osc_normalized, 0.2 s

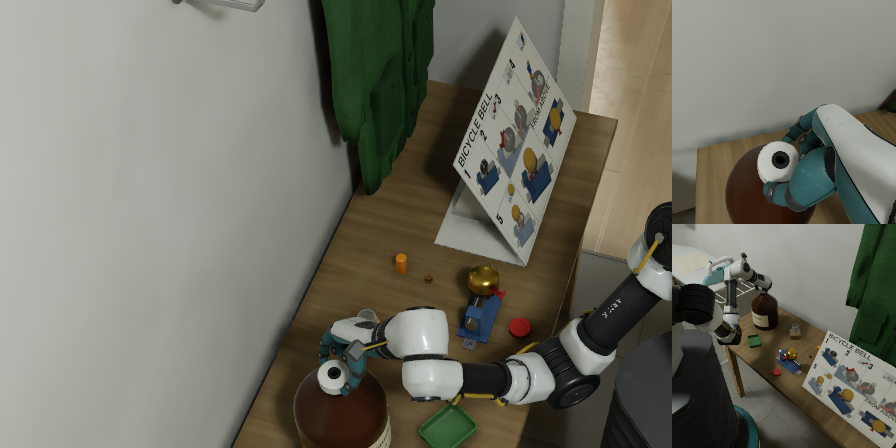R 537 -334 259, 45 8 -89, 16 -99 0, 32, tips 15 14 124, 16 77 125, 6 45 62, -10 43 56, -22 42 51. Base. Camera 734 479 1727, -17 -59 -79, -92 39 -9

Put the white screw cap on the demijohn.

[-0.004, 0.002, -0.002, -0.001, 0.003, -0.547, 0.66, -0.001, -0.032, 0.006, -0.007, 0.026, 0.011, 0.000, 0.000, 0.000, 0.000, 0.000, 0.000, 0.000, 0.000, 0.000, 0.000, 0.000, 0.000]
